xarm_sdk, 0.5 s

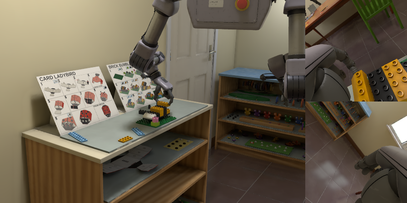R 376 -259 972, 3 -32 -95, 96 -24 11, 96, tips 15 -12 123, 26 105 124, 5 106 125, -16 106 122, -40 102 103. L 372 363 896, -1 0 -100, 13 99 -1, 39, tips 15 -10 117, 24 -83 119, 5 -45 62, -12 -43 56, -28 -40 51. Base. Camera -1306 -174 1361, 91 33 -25, 34 -94 1
right.set_servo_cartesian([376.5, -259.3, 971.9, 173.6, 17.3, 74.0])
right.set_gripper_position(850)
right.move_thumb(15.0, -12.1, 123.1)
right.move_index(25.9, 105.4, 124.4)
right.move_middle(5.0, 106.3, 125.3)
right.move_ring(-16.1, 106.2, 121.7)
right.move_little(-39.7, 102.0, 103.2)
left.set_servo_cartesian([371.6, 363.0, 895.7, -179.7, -0.5, 172.5])
left.set_gripper_position(347)
left.move_thumb(15.3, -10.1, 117.4)
left.move_index(24.0, -83.3, 119.1)
left.move_middle(5.0, -45.2, 62.5)
left.move_ring(-11.8, -42.8, 55.8)
left.move_little(-27.8, -40.3, 51.1)
base.move(0.0, 0.0, 0.0)

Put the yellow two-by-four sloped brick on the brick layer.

right.set_servo_cartesian([376.6, -259.2, 971.7, 173.6, 17.3, 74.0])
right.move_thumb(15.0, -12.0, 123.1)
left.set_servo_cartesian([370.5, 364.0, 879.6, -179.5, -0.9, 172.9])
left.set_gripper_position(210)
left.move_thumb(16.6, -19.2, 116.6)
left.move_index(23.0, -73.3, 117.7)
left.move_middle(5.0, -44.9, 62.7)
left.move_ring(-11.6, -42.4, 56.1)
left.move_little(-27.6, -40.4, 51.1)
